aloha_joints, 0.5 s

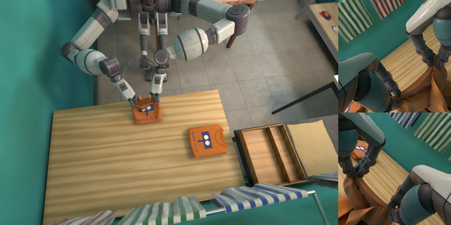R joints 103 44 -53 112 57 -71 30, 805 -95 933, 18 12 -98, 86 47 22, 0, tips 21 45 154, 30 64 155, 6 64 155. L joints 151 39 -112 118 52 -63 87, 780 39 935, 22 -4 -97, -97 10 -22, 0, tips 21 -45 154, 29 -66 155, 6 -64 155. Torso joints 267. Base. Camera 1187 86 1814, -33 4 -94, 3 100 3
[2.635, 0.675, -1.955, 2.054, 0.909, -1.105, 1.526, 0.00, 0.021, -0.045, 0.154, 0.029, -0.066, 0.155, 0.006, -0.064, 0.155, 1.799, 0.774, -0.922, 1.948, 0.994, -1.234, 0.526, 0.00, 0.021, 0.045, 0.154, 0.030, 0.064, 0.155, 0.006, 0.064, 0.155, 0.267, 0.000, 0.000, 0.000]

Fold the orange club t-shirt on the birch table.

[2.623, 0.674, -1.962, 2.100, 0.815, -1.140, 1.584, 0.00, 0.023, -0.064, 0.147, 0.029, -0.053, 0.150, 0.006, -0.057, 0.152, 1.760, 0.806, -0.912, 2.004, 0.940, -1.187, 0.548, 0.00, 0.023, 0.065, 0.147, 0.029, 0.051, 0.149, 0.006, 0.058, 0.152, 0.267, 0.000, 0.000, 0.000]
